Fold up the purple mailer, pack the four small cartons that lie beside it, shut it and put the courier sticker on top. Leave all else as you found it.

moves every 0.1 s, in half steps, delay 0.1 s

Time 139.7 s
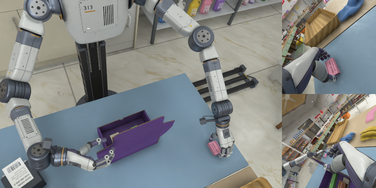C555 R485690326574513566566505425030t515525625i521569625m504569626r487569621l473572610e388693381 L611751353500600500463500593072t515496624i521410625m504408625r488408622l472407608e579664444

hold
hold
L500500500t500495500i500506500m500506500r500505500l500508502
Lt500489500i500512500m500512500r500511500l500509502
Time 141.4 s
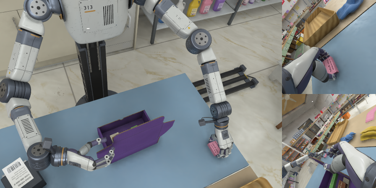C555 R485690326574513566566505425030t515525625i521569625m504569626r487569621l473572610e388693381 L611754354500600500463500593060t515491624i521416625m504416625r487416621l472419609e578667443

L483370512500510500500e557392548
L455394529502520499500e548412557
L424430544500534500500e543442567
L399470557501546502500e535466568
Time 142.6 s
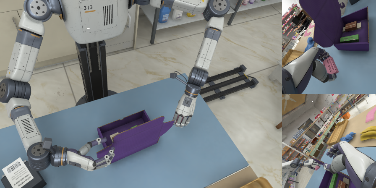C555 R485690326574513566566505425030t515525625i521569625m504569626r487569621l473572610e388693381 L559730383500600500543500590060t515491624i521416625m504416625r487416621l472419609e595643472

L372500529500556500500
L372500497501556502500
L378500456501552502500e464518398
L390504431503546501500e451522386
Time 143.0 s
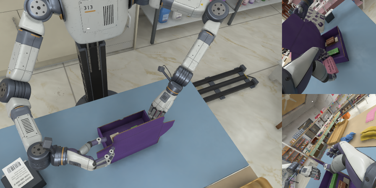C555 R485690326574513566566505425030t515525625i521569625m504569626r487569621l473572610e388693380 L534729387500600500574500567060t515491624i521416625m504416625r487416621l472419609e593645466

L406508421500538500500e442530391
L421514428500532500500e443536412
L455510457498520501500e462524448
L484502485e484510480
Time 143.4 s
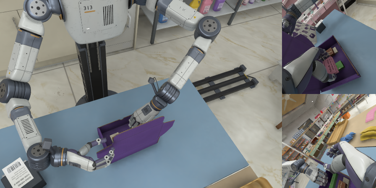C555 R485690326574513566566505425030t515525625i521569625m504569626r487569621l473572610e388693381 L517731373500600500588499547060t515491624i521416625m504416625r487416621l472419609e582651444

L500500500
hold
hold
hold
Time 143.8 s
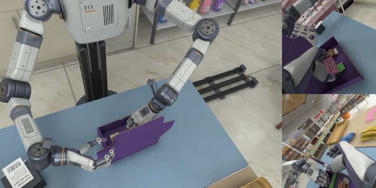C555 R485690326574513566566505425030t515525625i521569625m504569626r487569621l473572610e388693381 L515731371500600500590500544060t515491624i521416625m504416625r487416621l472419609e580652441

L506524492
L512548485
L514564480
L511564477
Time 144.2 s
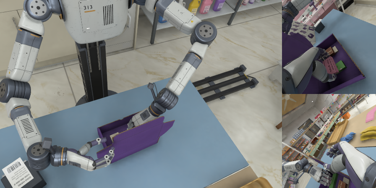C555 R485690326574513566566505425030t515525625i521569625m504569626r487569621l473572610e388693381 L516738369500600500590500544060t515491624i521416625m504416625r487416621l472419609e579656441

L507552485
L502534495
L502516499
hold
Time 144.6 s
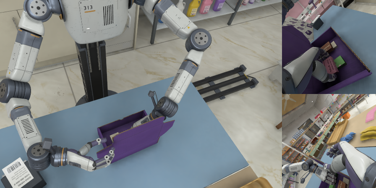C555 R485690326574513566566505425030t515525625i521569625m504569626r487569621l473572610e388693381 L518747366500600500590500544060t515491624i521416625m504416625r487416621l472419609e576664439

hold
Lt499482498
hold
L500500500
hold
L501500502
hold
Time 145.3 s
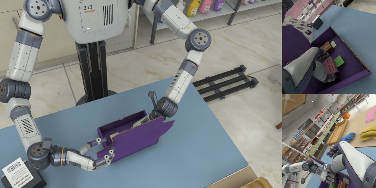C555 R485690326574513566566505425030t515525625i521569625m504569626r487569621l473572610e388693381 L518747366500600500590500544060t514491624i521416625m504416625r487416621l472419609e575664439

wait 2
Lt500491500i500505500m500503500r500501500
Lt501500500i500501500m500501500r500501500
Lt500502500i500498500m500498500r500498500l500498500
Lt500504500i500496500m500495500r500495500l500497500
Lt500504500i500494500m500494500r500494500l500490499
Li500496500m500497500
Lt500501500
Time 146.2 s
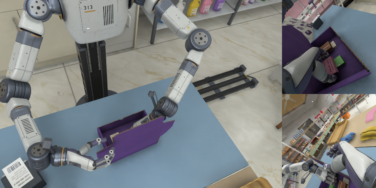C555 R485690326574513566566505425030t515525625i521569625m504569626r487569621l473572610e388693381 L518747367500600500590500544069t514495624i521412625m503411625r487411621l472413609e576664439

hold
L496476506m501499500l500499500e508474499
L490432519
L498398530505494507500t501497500i500502500m500501500r500503500l500502501
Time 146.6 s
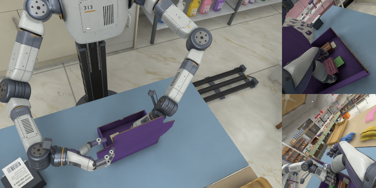C555 R485690326574513566566505425030t515525625i521569625m504569626r487569621l473572610e388693381 L517744367500600500590500544072t514496624i521410625m504410625r487409621l472408608e576663439

L517396543510484517500t501491500i500505500m500503500
L543414550517474530500t500495500i500506500m500505500r500505500l500505501e553478577
L562430554522468543500t500496500i500505500m500505500r500505500e554496598
L573446555526464548500t500496500i500505500m500511500r500507500l500510500
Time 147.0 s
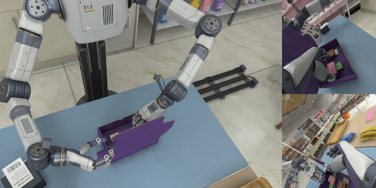C555 R484690326574513566566505425030t515525625i521569625m504569626r487569621l473572610e388692381 L521725376485599506583509556061t515490624i521415625m504413625r487414621l473413610e585653449

L575452556526462550500i500505500m500505500l500504500
L573452550526460550500t500494500i500507500m500508500r500507500l500505499
L572454540526460550500i500503500m500500499r500506500l500503500
L565456521526462550500i500504500m500504500
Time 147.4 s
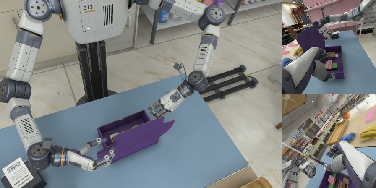C555 R485690326574513566566505425030t515525625i521569625m504569626r487569621l473572610e388693381 L535714387450586514559522578047t515485624i521422625m504422625r487422621l473420609e593655471

L560456502526462550500t500496500i500505500m500505500r500505500l500505500e502524548
L551458477526462548500t500496500m500504500r500505500l500504500e494538532
L547458460526460548500t500496500i500505500m500505500r500505500l500504500e489548512
L539458444526462548500t500496500i500504500m500505500l500503500e485550499
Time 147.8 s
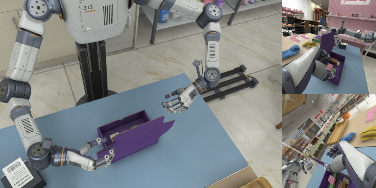C555 R485690326574513566566505425030t515525625i521569625m504569626r487569621l473572610e388693381 L545704386421561509528521594038t515480624i521427625m504427625r487428621l473425609e594660482

L536460434526462548500t500496500m500504500l500503500e481552490
L531460427526460548500t500496500m500501500e479550484
L528460424526460548500t500491498i500505499m500501499e479548482
L507468425521466541500t500497499i500502500m500501500e474548475
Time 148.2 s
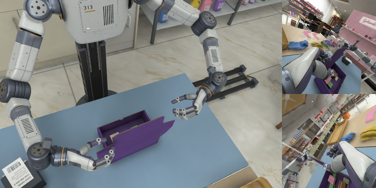C555 R485690326574513566566505425030t515525625i521569625m504569626r487569621l473572610e388693381 L552694372405531494496508600030t515476624i521431625m504431625r487430621l473429609e591670480

L471482425515476531500t500501500i500499500m500500501e468554463
L455492440509486518500m500500501e469544466
L470498468
hold
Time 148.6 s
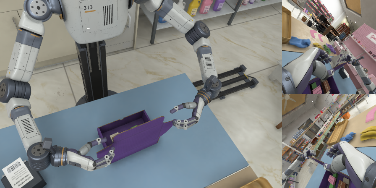C555 R485690326574513566566505425030t515525625i521569625m504569626r487569621l473572610e388693381 L547690358403513481481496598028t515474624i521431625m504431626r487430621l473429609e585680474

L501500502500498500500
hold
hold
R512504515t500502500i500499500m500499500r500499500l500498500 L483504495
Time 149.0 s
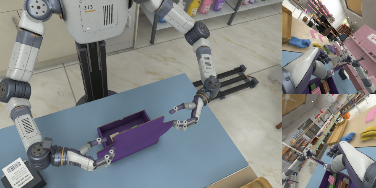C555 R485690326574513566566505425030t515525625i521569625m504569626r487569621l473572610e388693381 L547690358403513480480495598029t515475624i521431625m504431626r487430621l473429609e585680473

R526506531499500498500t500501500r500497500l500496500 L468506492i500499500r500502500l500502500
R535508538t501505499i500497499m500498499 L459506493t500496499i500501500m500502499
R533506533t500502500i500497500m500497500 L464504494t500497500i500504500m500503499r500503500l500503500
R522504520t500504499i500498500m500498500 L465504491i500501500m500501500
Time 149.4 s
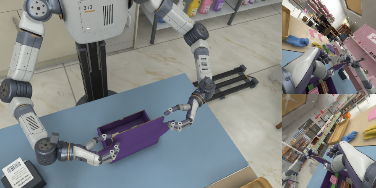C555 R490691332574513566566504425025t515528624i521567625m504568625r487567621l473568610e388695383 L541691357403513480480495598026t515473624i521431625m504432625r487432621l473430609e584681472

R509502507t500503500i500497500m500496500r500496500l500495500 L468504492t500498500i500503500m500504500r500504500l500504500
Rt500504500i500496500m500495500l500494500 L477502495t500497500i500504500m500504500r500505500l500505500
Ri500496500m500495500r500495500l500494500 Lm500505500r500505500l500505500
Rt500503500i500496500m500495500r500495500l500494500 Lt500497500i500504500m500504500r500505500l500505500
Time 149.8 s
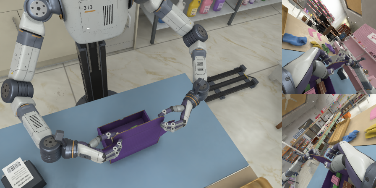C555 R492691333574513566566504425017t515531624i521563625m504563625r487563621l473563610e389696383 L536691356403513480480495598019t515470624i521436625m504437625r487437621l473435609e583683471

Rt500503500i500496500m500495500r500495500l500494500 Li500504500m500504500r500505500l500506500
Rt500504500i500496500m500495500r500495500l500494500 Lt500497500i500504500m500505500r500505500l500506500
Rt500504500i500495500m500495500r500495500l500494499 Li500504500m500505500r500505500l500506500
Rt500504500i500495500m500494500r500495500 Lt500497500i500504500m500505500r500505500l500505500
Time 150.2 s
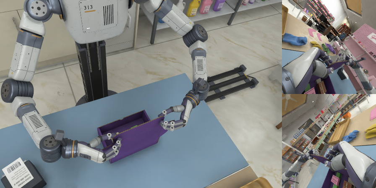C555 R492691333574513566566504425007t515535624i521558625m504556626r487557621l473556610e389696383 L536691356403513480480495598011t516467624i521441625m504442625r487443622l473443610e583683471

Rt500504500i500495500m500495500r500495500l500498500 Lt499497500i500505500m500505500r500505500
Rt499499500i500495500m500499499 Lt499497500i500505500m500505500
Rt500504499i500499500m500499499r500496500l500497500 Lt500496500i500505500
Rt501509497i500498499m500498499 Lt501500500i500502500m500501500l500503500
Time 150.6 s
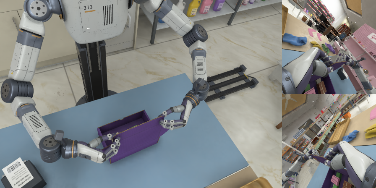C555 R492691333574513566566504425002t515536625i521553626m504553626r487552622l472553609e389696383 L536691356403513480480495598003t515465624i521445625m504447626r487448622l473446610e583683471

Rt501514495i500497497m500496498r500499499l500498500 Lt501496499i500501499m500501499
Rr501498499 Lt501491497i500503498m500502498r501502499
R500500500497500499500t501512496i500495498m500496498l500499500 L499500503497502497500t501489497i500504498m500503498
R496500508480500490500 L496500508480500490500
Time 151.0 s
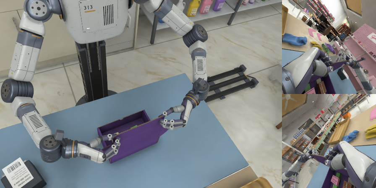C555 R492691333574513566566504425000t515538624i521553624m504552625r487551622l472550609e389696383 L536691356403513480480496598000t515463624i521447625m504447625r488449622l473449610e583683471

R493500515462500482500 L493500515462500482500t500491497i499506498m500505498l500501500
R490502520451500475500 L490502520451500475500l500502500e472548523
R490504520448500474500 L490504520448500474500e467550520
R490508519448500474500 L492508518448500474500i500507497e461552516
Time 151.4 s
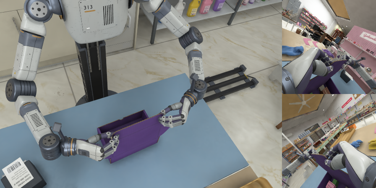C555 R490691336576520561564475428000t517539624i521554625m503551625r488549621l473549609e390700388 L534691359405521476481524595000t516462624i521446625m504449625r488450621l473451610e579689474

R492510518448500474500 L492512518448500474500t499491497m500502499e455552512
R493514517448498474500t497510497i499492497m501499500 L491516516448500474500e453550506
R493518515449498476500 L492520513449500476500e452548502
R494522513447500476500 L494524513448500474500t495492497m501500500e452544496
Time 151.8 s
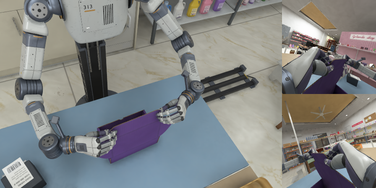C555 R488692340581526553557440443000t519540624i521556626m504550624r488549621l473549609e394707394 L533692362409527467489559580000t519461624i522444626m504451624r488450621l473451610e571699477

R496526512446500475500 L493526511448500474500e453538493
R499528509448498474500t493506498i499490497 L494528508448500474500e455532488
R500530506449498476500 L496532506450502473500t493495498i498511497e460526482
R501532504447500476500t492505498i499488496 L497534503450502473500e465520479
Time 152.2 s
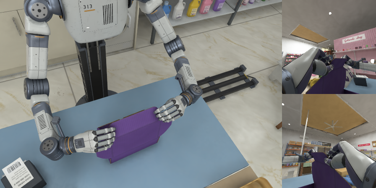C555 R487695342586528542543415470000t519542624i521558627m504552625r488549621l473549609e400710398 L532695365415528456501585553000t519459623i522442626m505449625r488450621l473451610e562706476

R501530504447500476500i499487495m500496498 L496532501448500474500t494495498i498513495m500503499e470514475
R501530504449498476500 L496530501448500474500
R501528504449498476500t495508497i500491497m500495498r500498499 L496530501448500474500i500511496m500505498
R503528501449498476500 L499530498450502473500
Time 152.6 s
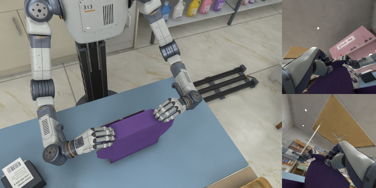C555 R486700343591526532527404503000t516539624i520554625m504553625r488551622l473549609e406711398 L531700366420526446518596519000t515461624i520446625m504447625r488449621l473451610e556709471

R502530499447498476500 L499530496450502473500i500508497
R505528496449498476500 L500530494450502473500
R504528494449498476500 L502530493450500473500
R506528492449498476500 L503528490450500473500e502482457
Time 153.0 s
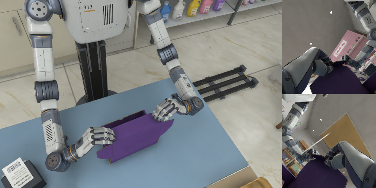C555 R487704343595519523509408538000t516539625i521553625m504553626r487551622l473549609e412709394 L531704365424519438536592484000t515461624i521447625m504447625r488448622l473451610e552709464

R507528491449498476500i499494497r501496498 L504528488450502473500e504476456
R507526489449498476500e512462455 L504528488450502473500e505474454
R507524489452500479500e507460455 L504526488453502474500
R505518490468500488500e506472470 L503520490471500483500
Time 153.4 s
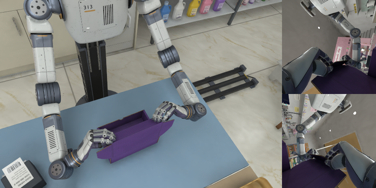C555 R488708341598508518494428569000t515539625i521553625m504553626r487552622l473549609e417702386 L532708364427508432551573454000t514462624i521447625m504447626r488448622l473451610e552705455

hold
hold
Lt501492497i499506498r500504498
Rt499510496i500496499
hold
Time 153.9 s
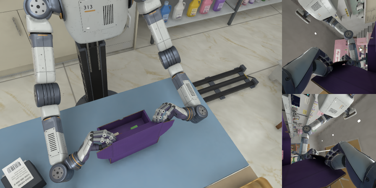C555 R488708340598506517491435576000t514538624i521553625m504553626r487552622l473549609e418699383 L532708363427505432554565447000t513462624i521448625m504447626r487448621l473451610e552703452

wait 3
R500506500505500502500 L501506497506500500500
R499500503521500512500 L498500501522500509500t502491498
R498492507542498521500 L498492505543500519500
R497486510552498528500 L496488508554500525500
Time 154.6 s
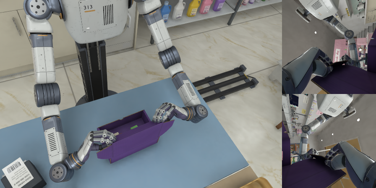C555 R488708341598507517492431572000t514538624i521553625m504553626r487551622l473549609e417700384 L532708363427508432553569451000t513462624i521448625m504447625r487448621l473451610e552704453

R496484508555500529500 L496486508556500527500
R498484507555500529500 L496484506556500527500e503516545
R498482505556500527500 L497484503556500527500e509512543
R499482503556500527500t500511497 L498484501554500527500e510510541
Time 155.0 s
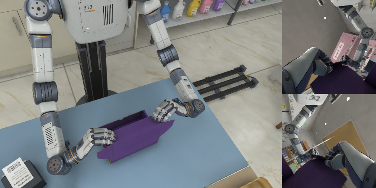C555 R487705342596519522508410543000t514538624i521552625m504553626r488551622l473549609e411706391 L531705365424519437539590480000t514462624i521448625m504448625r487448621l473451610e552708462

R500482500557500529500 L499482498555500529500
R501482497556500527500 L501482496556500527500
R503482497556500527500 L502482493556500527500
R505480496556500527500 L502482493556500527500t502490496i500504498
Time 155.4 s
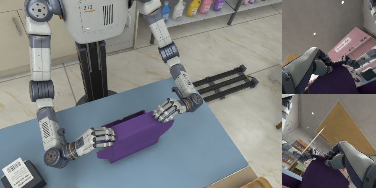C555 R487701343591526531525403508000t515538625i521552625m504552626r488551622l473549609e406710396 L531701366420526446521597515000t514462624i521448625m504448625r487449621l473451610e554710469

R504482494552500526500t500508497i500498499m500496498r501497499 L502484493552498526500t502493498i500503499m500503499r501502499e527490529
R503488497536500517500t500503499i500499500m500499500r500499500 L501490496536498517500t500498500i500501500m500501500r500501500
Rt500499500i500501500m500501500r500501500l500501500 L501498497516500509500t500501500i500499500m500499500r500499500l500499500
Rt500497500i500503500m500504500r500504500l500504500 Lt500503500i500497500m500497500r500496500l500496500
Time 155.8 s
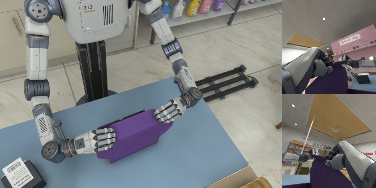C555 R487697342587529540540411479000t515538625i521552625m504552626r488551622l473549609e400710397 L532697365416529454507589544000t514463624i521448625m504448626r488449621l473451610e559708474

Rt500496500i500506500m500506500r500503499l500505500 Lt500505500i500494500m500495500r500494500l499495500
Rt500486499i500514500m500512499r500514500l500517500 Lt500514500i500485500m500484500r499482500l499480501
Rt500489500i500513501m500512500r500511500l500514500 Lt501510500r500486500l499483500
Rt500493499i500509500m500510500r500509500l500510500 Lm500491500l501490499
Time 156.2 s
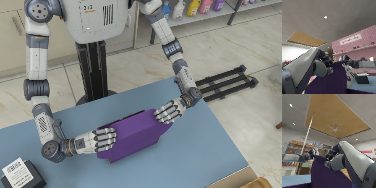C555 R487697342587529541541412475014t515531625i521559625m504559625r488557621l472557609e400710398 L531697365415529455505588548014t514470625i521440625m504440626r487440621l472443610e559708474

Rt500499500r500506500l500507500 Ll501494499
hold
Rl500504500
hold
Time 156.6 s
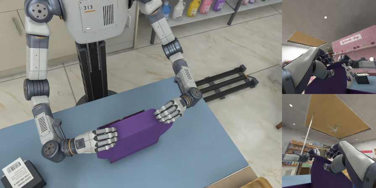C555 R487697342587529541541412476030t515524624i521568625m504569625r488568621l473570609e400710398 L531697365415529455505588548029t515476624i521432625m504431626r487431621l473429609e559708474

Lt500499500
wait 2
R480494490 L520494510
R457488479501502504500 L542486521502498499500
R445486471507508513500 L556486527515494501500
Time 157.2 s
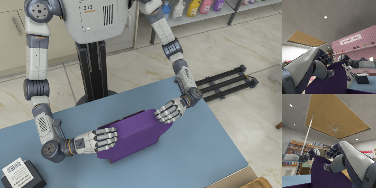C555 R486697342587529541541412475030t515524625i521568625m504569625r488569621l473571609e399710397 L533697365415529455505588548029t515475624i521431625m504431626r487431621l473428609e560708475

R448490472514514522500m500499500 L556490525529490503500
R454496472522520532500 L554498521540486505500e557460554
R461500474526524537500 L548502515548482504500
R466504476527526539500 L545506512551480505500
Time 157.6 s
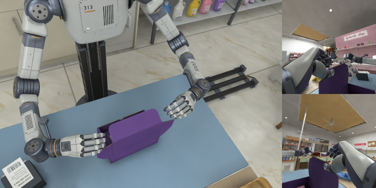C555 R475695336585538536550421464029t515524625i521568625m504569625r488569621l473571609e388707397 L544695370418535456500578562029t515475624i521431625m504431626r487431621l473428609e568703484

R468504475527530539500t500502500i500501500l500499500e413452495 L541506509551476505500m500501500l500501500
R473506478530532536500t500501500i500500501 L534508507547470507500
R476508481530536532500 L527508505543466506500
R483510487527536522500i500499500 L519508506534466507500
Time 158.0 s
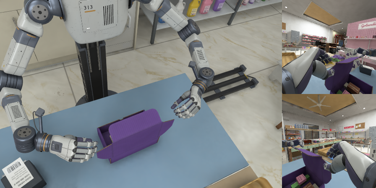C555 R469697330579554529559446440028t515526624i521569625m504568625r488569621l473571609e371698396 L553697372423548457485552584028t515475624i521431625m504432626r487431621l473429609e581689494

R488508491522534515500 L512508504527466505500
R494508494520530510500r500499500 L504508501522470503500t500499500i500501500
R496506495515522505500 L496504495515478501500
R499506496510516503500 L499502496509486501500
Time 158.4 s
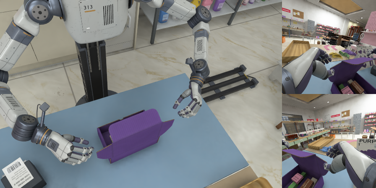C555 R466699328578560520548465419028t515526624i521568625m504568625r488569621l473571609e360689396 L555699373432555451463533587028t515475624i521432625m504432626r487431621l473429609e590671498

R499504498507512502500 L503504501508488504500
R499504498507510502500 L501504504506490504500
R499502498507510502500 L503504503507488502500e513428470
R500504500508510504500e496498501 L506508504508488499500e509432471
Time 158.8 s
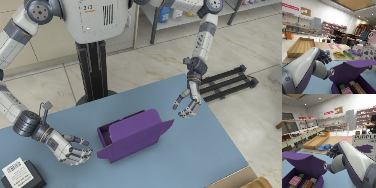C555 R466699327578560516540471413028t515526624i521568625m504568625r488568621l473571609e357686396 L555699372436556447455528585027t515474624i521432625m504432626r487431621l473429609e596654493

R499504498506510504500 L509504501508488499500e506442475
R499506498505512502500 L504506501509488501500
R504510499508514504500 L496512495511486502500
R517522500515522505500 L489522487513478502500
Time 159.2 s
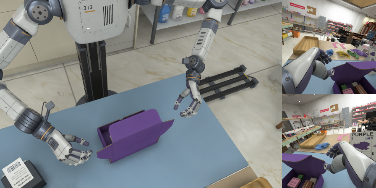C555 R466700327578561513534476409028t515526624i521568625m504568625r488568621l473571609e357686396 L557700372440558445447523582027t515474624i521432625m504432626r487431621l473429609e597643488

R521524499515522505500 L490526483515478501500
R515516499510516503500 L493520487511486500500
R503506497503506501500 L499508496
hold
